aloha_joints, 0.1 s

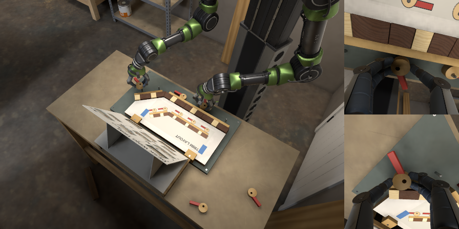R joints 0 -4 94 -14 -52 -158, 502 -244 85, 0 0 -100, -95 30 0, 31, tips 0 -25 145, 12 22 145, -12 23 145. L joints -33 -25 106 25 -49 138, 281 50 54, -1 2 -100, 44 -90 -3, 31, tips 0 23 144, 12 -24 146, -12 -24 146. Torso joints 823. Base. Camera 812 547 1094, -29 -44 -85, -83 56 -1
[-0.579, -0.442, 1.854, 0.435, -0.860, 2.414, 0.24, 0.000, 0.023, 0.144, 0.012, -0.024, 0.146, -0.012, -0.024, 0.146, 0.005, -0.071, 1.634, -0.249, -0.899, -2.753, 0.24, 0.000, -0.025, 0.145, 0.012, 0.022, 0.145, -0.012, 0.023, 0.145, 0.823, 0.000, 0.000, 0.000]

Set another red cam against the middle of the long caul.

[-0.581, -0.441, 1.846, 0.436, -0.853, 2.414, 0.13, 0.000, 0.000, 0.135, 0.012, -0.001, 0.138, -0.012, -0.003, 0.139, -0.001, -0.071, 1.635, -0.253, -0.901, -2.747, 0.13, 0.000, -0.002, 0.137, 0.012, 0.004, 0.139, -0.012, 0.003, 0.138, 0.823, 0.000, 0.000, 0.000]
